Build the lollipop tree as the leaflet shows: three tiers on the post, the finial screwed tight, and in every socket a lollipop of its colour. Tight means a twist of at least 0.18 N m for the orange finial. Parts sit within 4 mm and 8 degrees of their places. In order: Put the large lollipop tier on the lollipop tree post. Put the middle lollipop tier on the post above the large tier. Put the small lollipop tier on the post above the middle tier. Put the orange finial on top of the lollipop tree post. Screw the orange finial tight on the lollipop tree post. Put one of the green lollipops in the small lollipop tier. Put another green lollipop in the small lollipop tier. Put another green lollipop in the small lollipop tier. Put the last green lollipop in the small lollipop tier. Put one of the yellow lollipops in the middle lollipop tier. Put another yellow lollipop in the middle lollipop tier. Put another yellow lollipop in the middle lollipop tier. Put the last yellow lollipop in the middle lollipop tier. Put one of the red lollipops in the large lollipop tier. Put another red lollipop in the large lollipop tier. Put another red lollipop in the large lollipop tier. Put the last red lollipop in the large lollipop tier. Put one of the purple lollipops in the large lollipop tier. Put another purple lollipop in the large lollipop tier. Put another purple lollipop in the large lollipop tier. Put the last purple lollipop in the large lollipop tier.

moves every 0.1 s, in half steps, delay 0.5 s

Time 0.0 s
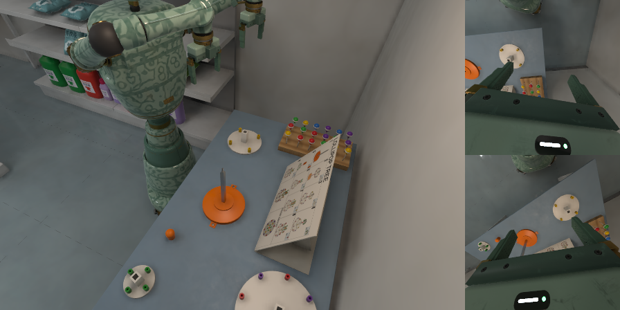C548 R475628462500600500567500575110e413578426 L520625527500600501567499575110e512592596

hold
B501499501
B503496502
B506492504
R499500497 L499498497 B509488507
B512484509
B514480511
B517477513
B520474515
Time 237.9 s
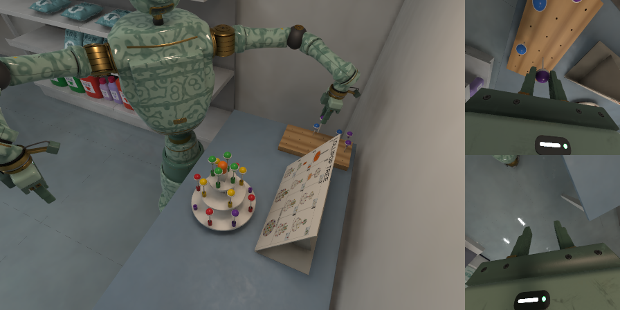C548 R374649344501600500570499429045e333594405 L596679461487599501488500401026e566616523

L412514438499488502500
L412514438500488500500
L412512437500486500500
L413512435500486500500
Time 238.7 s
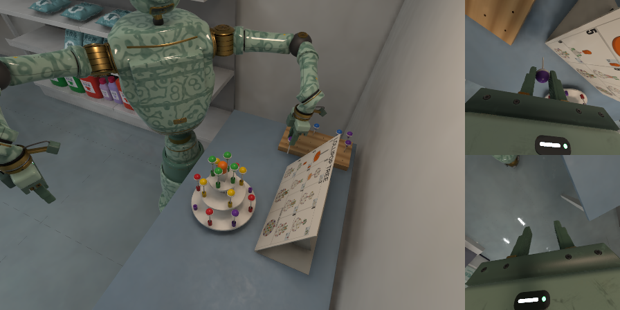C548 R374649345501600500570499429045e333594405 L558683431489599500505500400026e567616505

L429496419500482500500
L434494419500482500500
L445498429500484500500
L456504446499486497500
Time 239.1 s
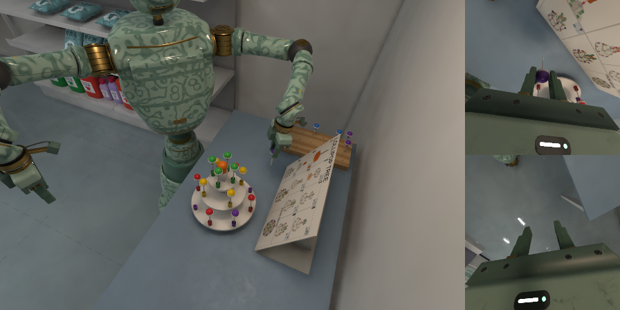C548 R374649344501600500570499429045e333594405 L540685415490599499517500401026e564615488

L475516470498492499500
L493524491
L502516501
hold
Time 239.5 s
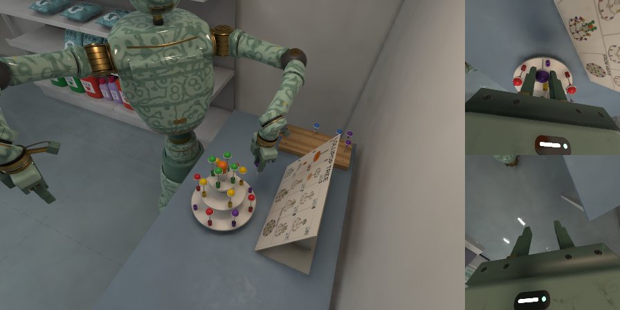C548 R374649344501600500570499429045e333594405 L525685398490600498531501405026e555615468

hold
hold
L502504501
L504510501502500501500
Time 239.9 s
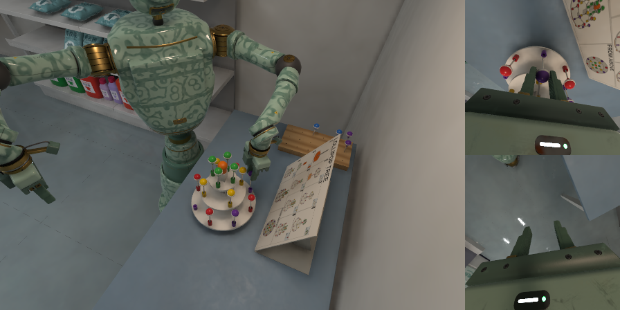C548 R374649344501600500570499429045e333594405 L520689392491600497535500406026e550617460

L502514501
L500516500
L500518500
L499520502
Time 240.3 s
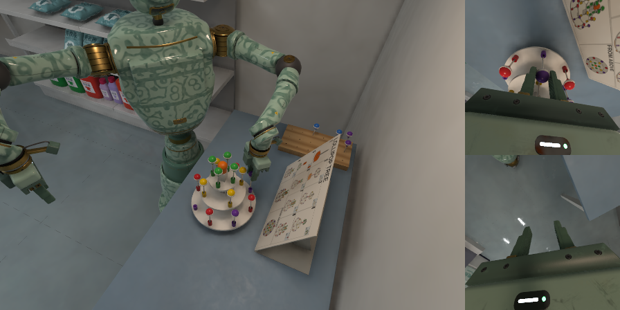C548 R374649344501600500570499429045e333594405 L520689392491600497535500406026e550618460

L499518502
L500514500
hold
hold
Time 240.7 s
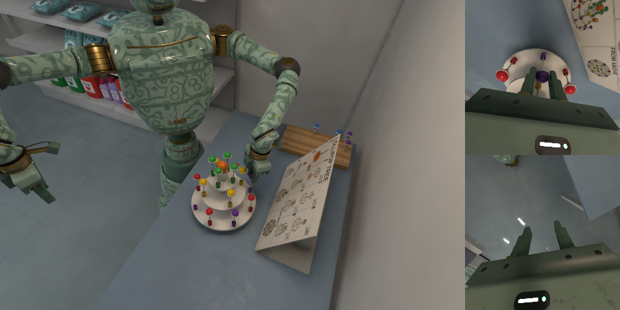C548 R374649344501600500570499429045e333594405 L520692392491600497535501406026e549619460

hold
L501500503500500500515
hold
hold
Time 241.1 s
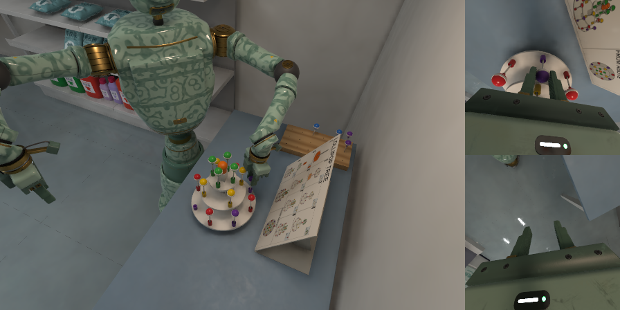C548 R374649344501600500570499429045e333594405 L520696392491600497535501406026e549622460

hold
L500490500e499488497
L502476501
L503468503
L507472505500498500500
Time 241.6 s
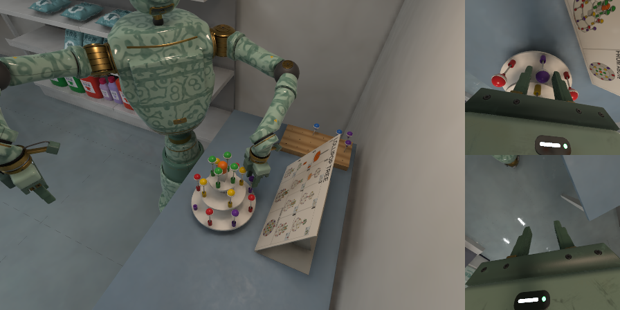C548 R374649344501600500570499429045e333594405 L521696392491600497535501406041e549622460

L520478509499492502500
L537478520499486504500
L555476535498476506500
L571474545498468506500
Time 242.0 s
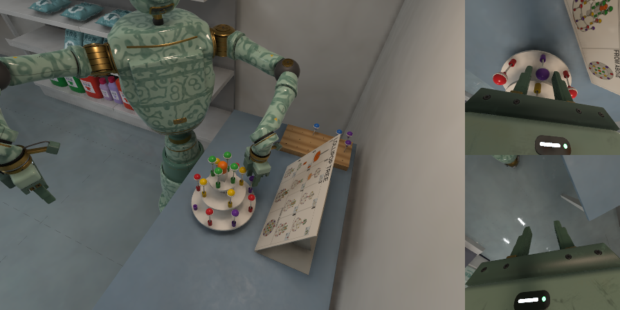C548 R374649344501600500570499429045e333594405 L521694392491600497535501406041e549620460

L580474550495466507500
L579476552495466507500
L578480556495464507500
L577484557495464507500e527488584
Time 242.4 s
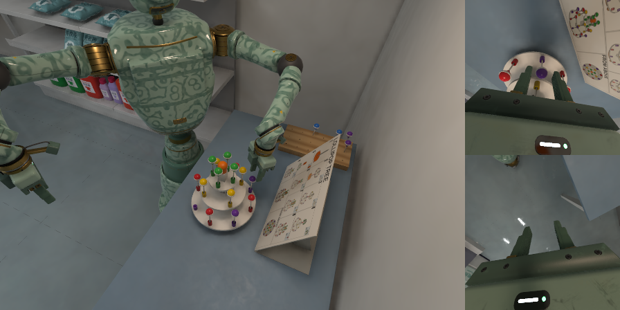C548 R374649344501600500570499429045e333594405 L525688394490599496540501409041e552617464

L574488561494464506500
L571490564494464506500
L572494566494464504500
L572496566494464504500
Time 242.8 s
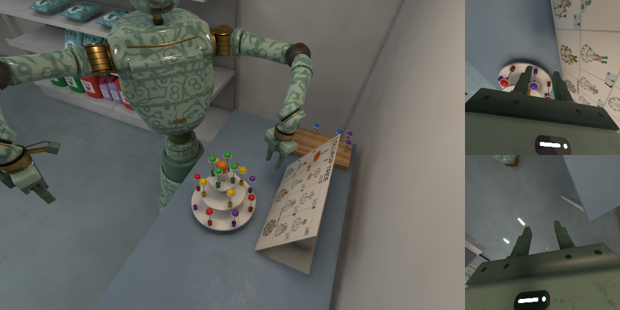C548 R374649344501600500570499429045e333594405 L542683405486599490562500422041e562615481

L572498566492466504500
L572498566492464504500
L572500566492464504500
L575502563493464502500
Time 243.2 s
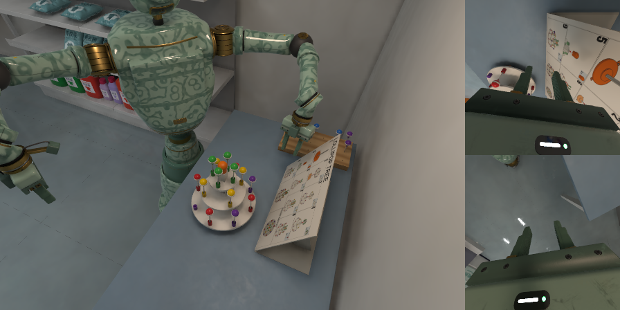C548 R374649344501600500570499429045e333594405 L558680418486597480581500442041e567614501

L579506558491464501500
L583508553491464501500
L588512544492464499500
L593516538492464499500
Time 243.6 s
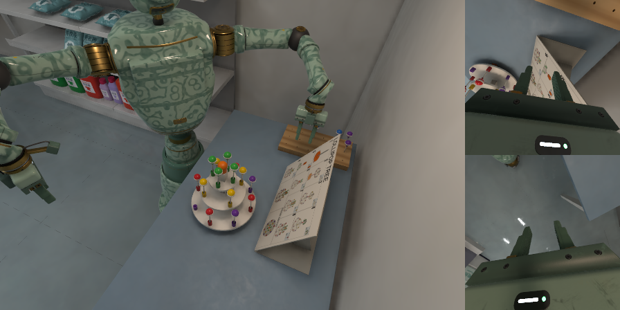C548 R374649344501600500570499429045e333594405 L574680433489595471594501466041e567616519

L597520531492464499500
L602524528492464499500
L597526524491466497500
L587526518492470497500
